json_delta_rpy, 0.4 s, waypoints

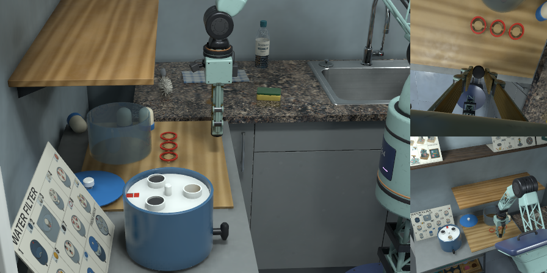R 702 -15 111, 0 -2 -100, 0 -100 2, 37. Camera 837 1749 946, -5 -89 -45, -100 5 0

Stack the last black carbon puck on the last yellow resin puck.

{"arm": {"position": {"x": 27.6, "y": 137.7, "z": 40.1}, "rotation": {"roll": 1.2, "pitch": 0.0, "yaw": 0.1}, "grip": 0.13}}
